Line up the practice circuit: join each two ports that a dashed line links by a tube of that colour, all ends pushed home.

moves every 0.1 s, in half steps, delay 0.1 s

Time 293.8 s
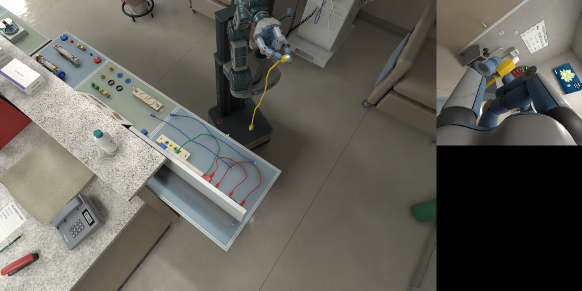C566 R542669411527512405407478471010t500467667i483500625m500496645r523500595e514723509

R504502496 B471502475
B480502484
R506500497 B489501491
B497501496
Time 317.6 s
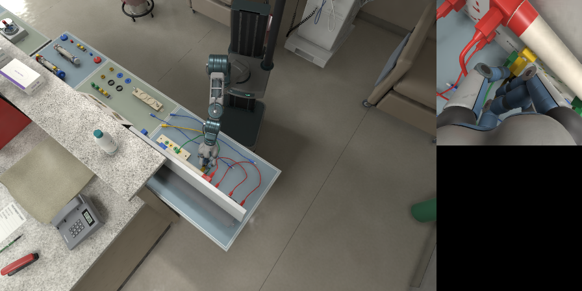C566 R470821366481587454421514559004t500489658i484500625m500512658r523500596e490730458

R479492484t500509497m500486493
R478496482496502501500t500511495m500482490
R475496479t500513493m500481489
R476498481t500514492
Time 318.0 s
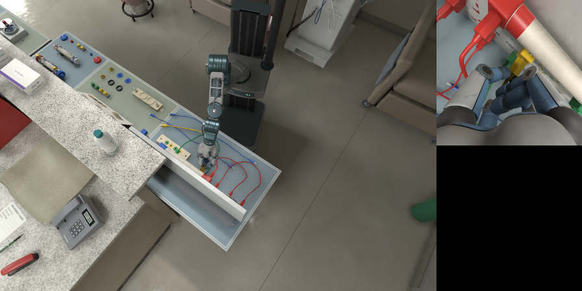C566 R469820365481587454421514559004t500490658i484500625m500513659r523500596e490730458

R476494484
R478494485
R482494490
R489494494
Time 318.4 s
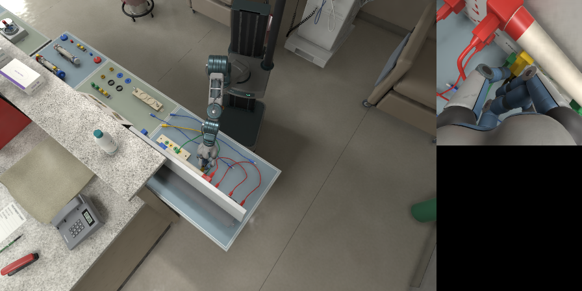C566 R469820364482587454421514559004t500490658i484500625m500513658r523500596e490731457

R493496498
R497496500
R499496501t500502499m500492497
R497496500t500504497m500487494
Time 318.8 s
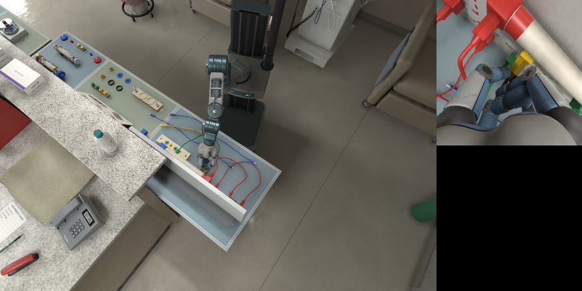C566 R470820365481586453421515560004t500490658i484500625m500513658r523500596e490730458

Rt500505496m500483492
Rt500508494m500482491
R499496499t500511493m500481489
Rt500488498m500509500
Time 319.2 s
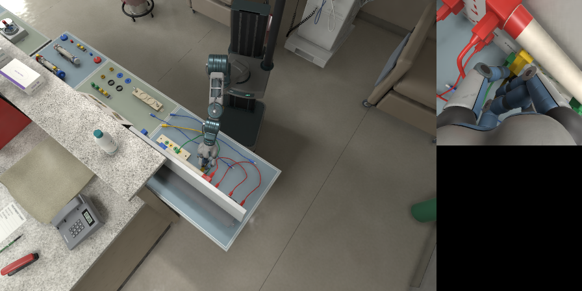C566 R469820365480586453421515560004t500488658i484500625m500511658r523500596e490730459

Rm500509500
Rt500488497
Rt500484499m500509500
Rt500479501m500509499
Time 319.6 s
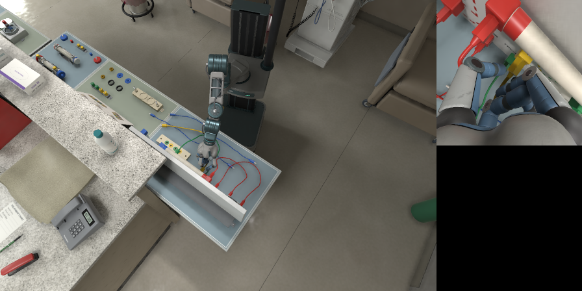C566 R469819365480586452421515560022t500477655i484500625m500518658r523500596e490730459

Rt500480503m500509500
Rm500508500
hold
hold
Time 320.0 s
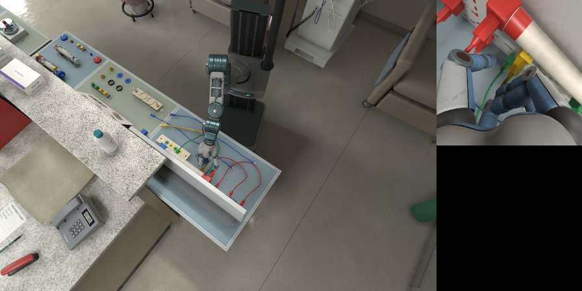C566 R469820365480586453421515560053t500456657i484500625m500528658r523500596e490730459

R500500500
hold
hold
R507482513
R513466526
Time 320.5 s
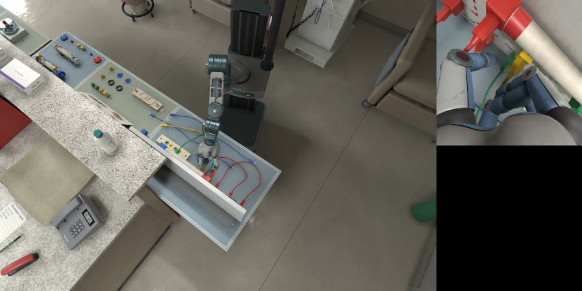C566 R469819365480586453421515560057t500455657i484500625m500531658r523500596e490730459

R524452543
R530452555
R521466574499504499500
R499484592499508499500
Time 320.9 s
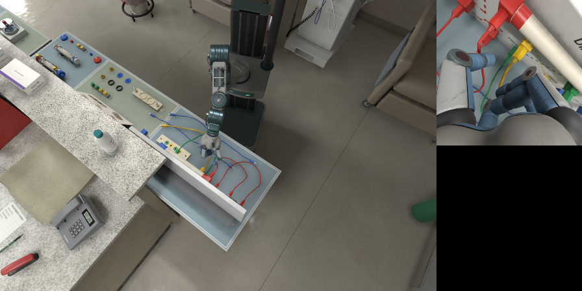C566 R475810374480585452421515560057t500454657i484500625m500531658r523500596e492725469

R466508595497512497500
R444524589494514497500
R433532583494516497500e470496559
R430532583496516498500
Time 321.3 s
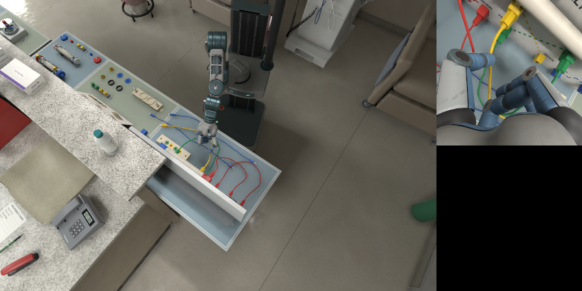C566 R467812393477584451427519566057t500454657i484500625m500531658r523500596e490720485

R431532584497516497500
R433532583494516497500
R433534583494516497500
R433534583494516497500e471500542
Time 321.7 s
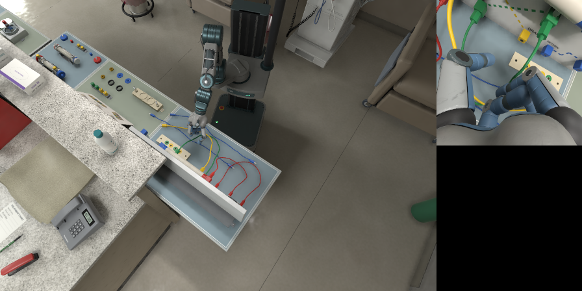C566 R452819410473582450436523573057t500454657i484500625m500531658r523500596e484720496

R431534582496516498500e462504541
R433536583494516500500e461506540
R434538582493516498500e462508536
R435540580493516498500e464510532
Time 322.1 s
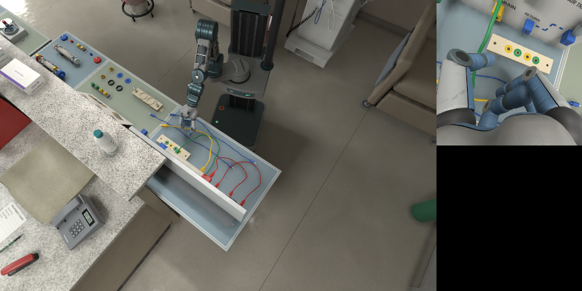C566 R438826427468581450445527579057t500454657i484500625m500531658r523500596e477720504

R433540580494516500500e464516529
R434540582494516500500e465518533
R434540582494516500500e465524533
R435542580492516500500e464528534
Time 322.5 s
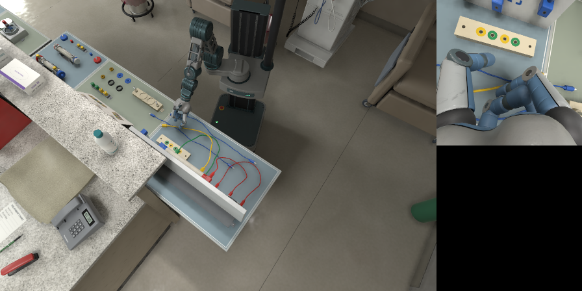C566 R424835444463579451454530584057t500454657i484500625m500531658r523500596e470723510

R434544579493516501500e461530529
R438546577494514500500
R447546564496512498500
R459544550496510498500
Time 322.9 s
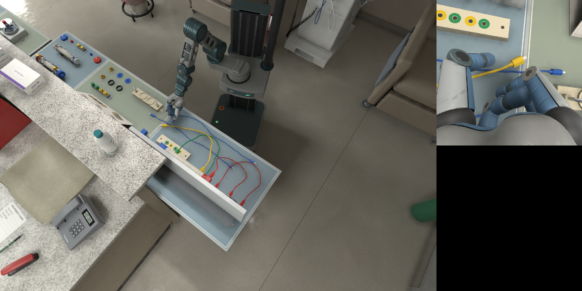C566 R411844460457577452463534587057t500454657i484500625m500531658r523500596e461729516

R475540529497506500500
R490534515
R497520503
R500506500
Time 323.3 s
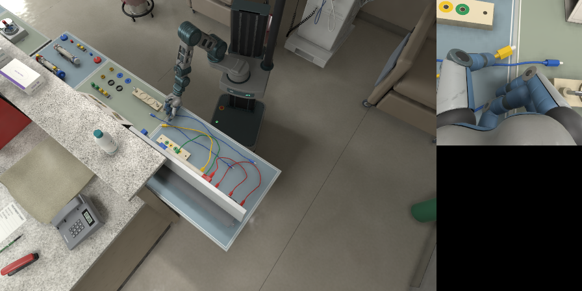C566 R406852465456576452467536587057t500454657i484500625m500531658r523500596e454735516

hold
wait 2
Rm500491501
Rm500482494
Rm500482493
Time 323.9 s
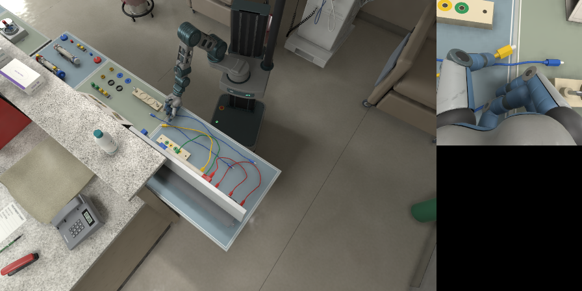C566 R406852465456576452467536587056t500454657i484500625m500530658r523500596e453735515

Rm500481491
Rm500484492
Rm500486493
Rm500487493
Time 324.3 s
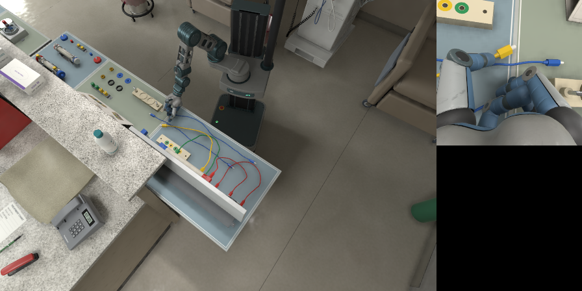C566 R406852465456576452467536587034t500454657i484500625m500507650r523500596e453735515

Rm500488494
hold
hold
R489504491500502500500
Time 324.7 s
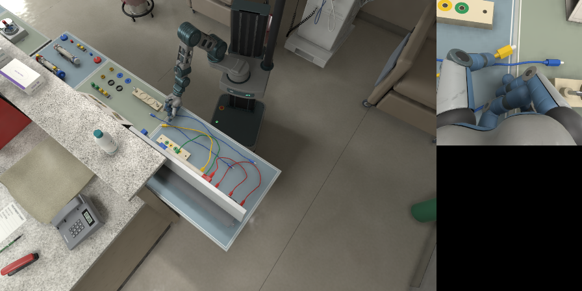C566 R406852465456576452467536587022t500454657i483500625m500496645r523500595e453735515

R476510481
R467514471500502500500m500496496
R464516471499502501500
R467520474
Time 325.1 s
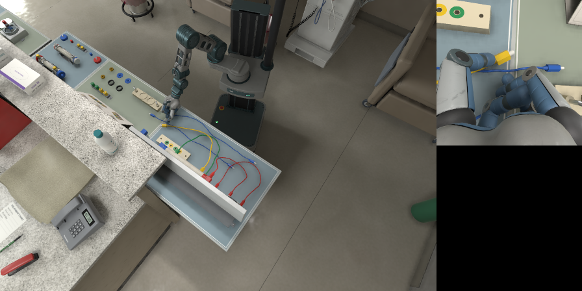C566 R402854462455576452468536588022t500454657i483500625m500496645r523500595e451738512

R471526475500502500500
R482530484
R496530493
R507520502
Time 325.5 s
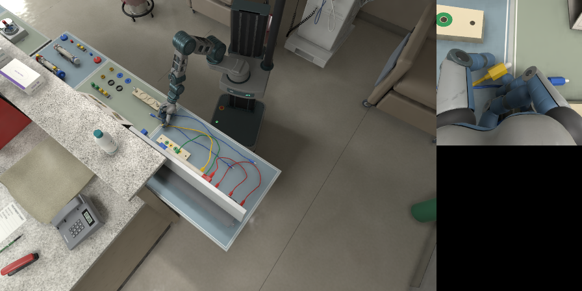C566 R396859457455576453469536588022t500454657i483500624m500496644r523500595e446743507

R510508502
R508502500
hold
hold
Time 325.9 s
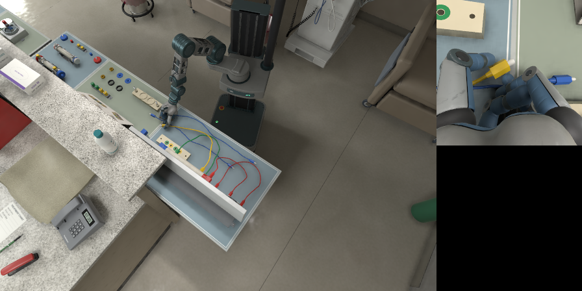C566 R397862457455576453469536588022t500454657i483500624m500496644r523500595e445745506

hold
Rt500517502
Rt500511505
Rt500512504
Rt500512503m500492494
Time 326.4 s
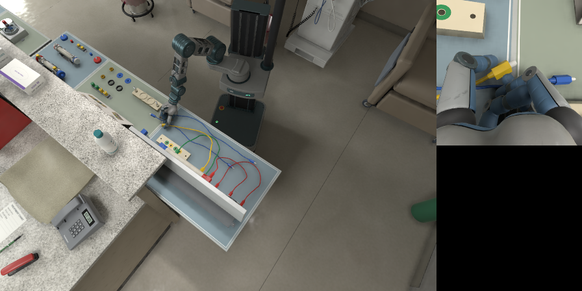C566 R397861457455575452469536588016t500461661i483500624m500496645r523500595e445745506

R501504501501500501500t500512503m500489491
Rt500514501m500487489
Rt500518498m500486489
Rm500486488
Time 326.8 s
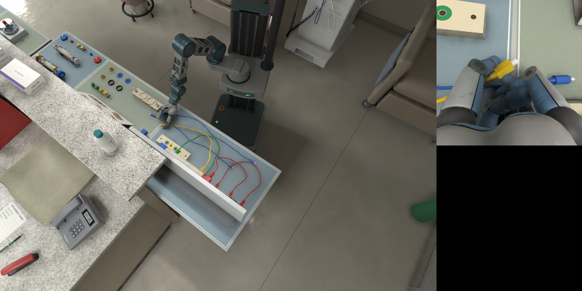C566 R398861457454575452468536588011t500465667i483500624m500496644r523500595e445745505

Rm500485486
R499506501
hold
hold
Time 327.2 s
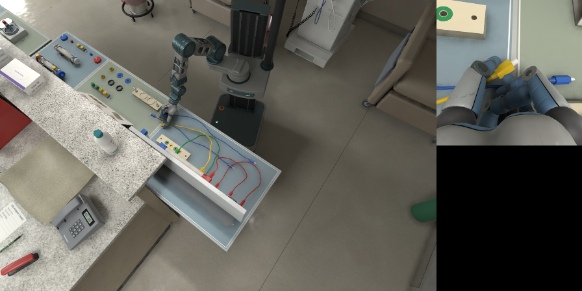C566 R398861457454575452468536588011t500466667i483500625m500496645r523500595e445745505

Rt500531488m500491493
Rt500537485m500487489
Rt500537485m500485486
Rt500536484m500485486
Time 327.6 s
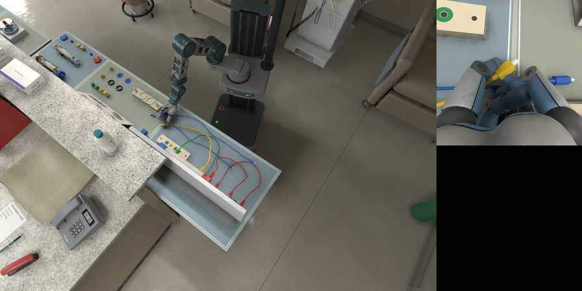C566 R398861456454575452468537587009t500470666i484500625m500498646r523500595e445745505

Rt500536484
hold
hold
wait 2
R500494503501500499500
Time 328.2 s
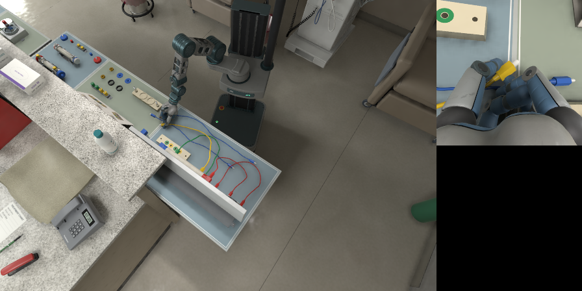C566 R398861456454575452468537587009t500471665i484500625m500500645r523500595e445745505

R500478500500500500500
R502456493499498501500
R505442487500492500500
R512440478501480499500
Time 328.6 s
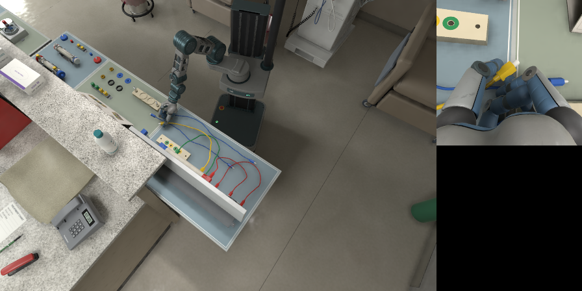C566 R398855456455574451467537587009t500472665i484500625m500501646r523500595e447741507

R515444469503472497500
R518452461502466496500
R518458458500464497500
R520464460500464497500
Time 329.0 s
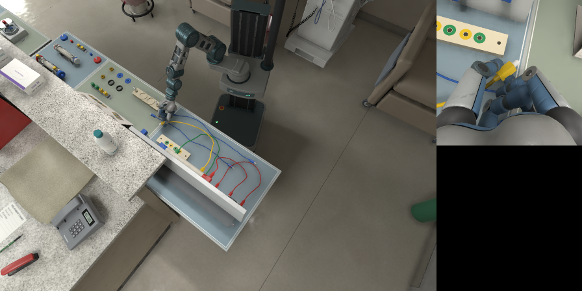C566 R402844449467576444451537579009t500472665i484500625m500501646r523500595e451735514

R521466455500464497500e497504511
R526472448502462496500
R528478443500462497500
R533488430499464496500
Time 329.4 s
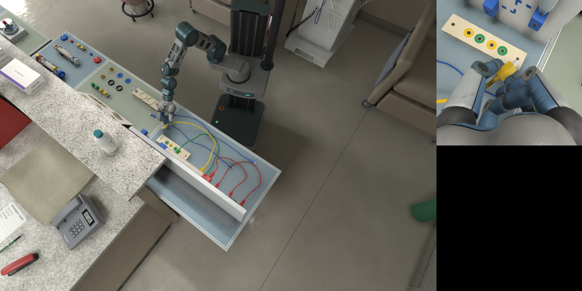C566 R407837439484577438433537564009t500472665i484500625m500501646r523500595e450735515

R539500419497466497500
R542516413496472498500
R542528413496478498500
R545534414496482498500
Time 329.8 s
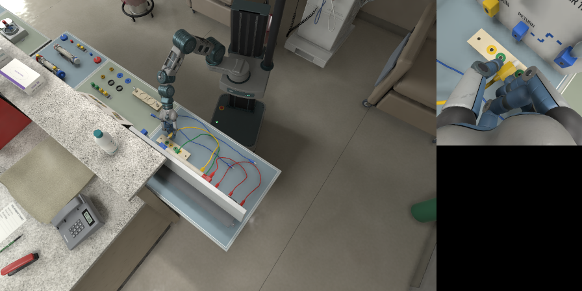C566 R416839422500576435421539546009t500472665i484500625m500501646r523500595e447739507

R546534415494484500500
R553532417496488501500
R557528421497494500500e517528442
R554522432e523522451
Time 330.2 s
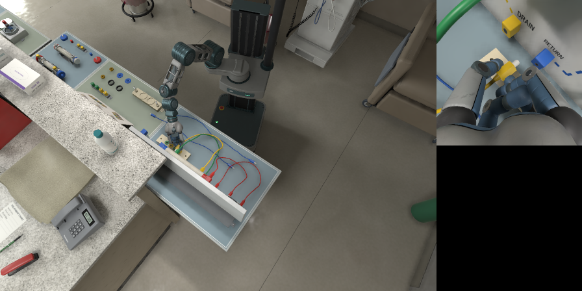C566 R426845404507574433416541537009t500472665i484500625m500501646r523500595e445746493

R544516447e520514457
R532510461
R525508471
R512504486
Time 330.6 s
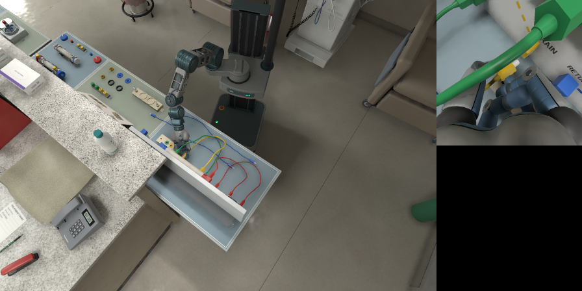C566 R435849394507574433417541537009t500472665i484500625m500501646r523500595e449749483

R504500496
hold
hold
hold
hold
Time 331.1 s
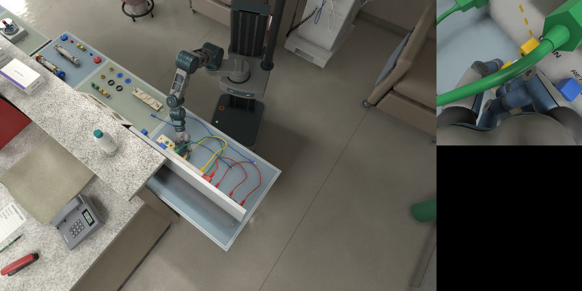C566 R436849393507574433417541537009t500472665i484500625m500501646r523500595e450750482

hold
R499502499497498494500
R497504497493496487500
R496506498491494481500
R496504498491494481500
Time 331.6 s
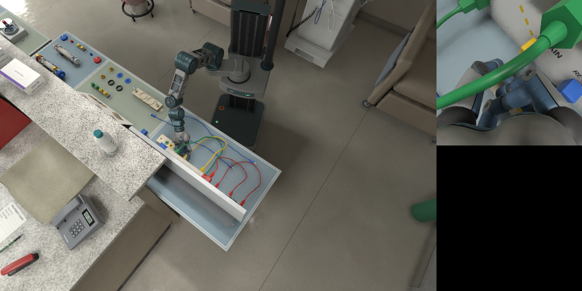C566 R436849393511572431418545534009t500472665i484500625m500501646r523500595e448752482

R499504499492494483500
R500504497493494487500
R499504499495498491500
hold
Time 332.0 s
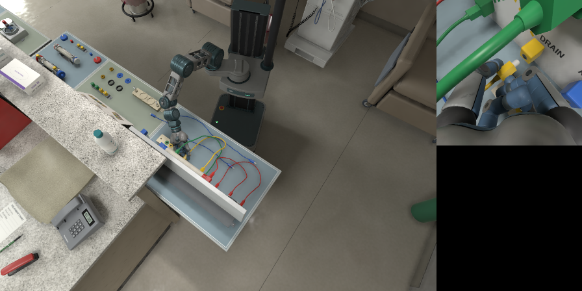C566 R436850392522566428423557528009t500472665i484500625m500501646r523500595e442758482

hold
hold
hold
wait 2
R497498494502502496500
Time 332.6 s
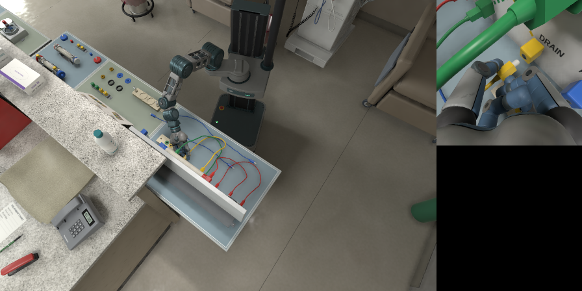C566 R435850392523565427424558527009t500473665i484500625m500501646r523500595e441759483

R495498489
R492498486502502496500
R493500487
R490500490
